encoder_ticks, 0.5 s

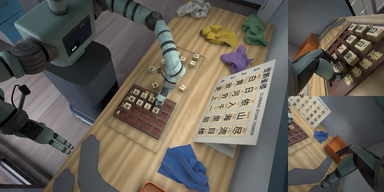R joints 105 125 -71 121 126 -82 48, 419 -425 1084, 0 0 -100, 100 -1 0, 81, tips 13 -10 103, 18 89 104, 3 90 105. L joints 90 28 -76 59 132 -64 -36, 593 -29 804, -1 0 -100, 1 100 0, 19, tips 12 -18 104, 12 -61 105, 5 -38 53. Torso joints 165. Base. Camera 710 -408 1580, -24 42 -87, 88 48 -1
3246,3473,1246,3419,3480,1115,2590,81,13,-10,103,18,89,104,3,90,105,3074,2371,1178,2715,3553,1315,1639,19,12,-18,104,12,-61,105,5,-38,53,165,0,0,2048

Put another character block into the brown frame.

3246,3473,1246,3420,3480,1115,2591,81,13,-10,103,18,89,104,3,90,105,3088,2388,1183,2737,3558,1303,1661,22,12,-16,104,12,-62,105,5,-38,59,166,0,0,2048
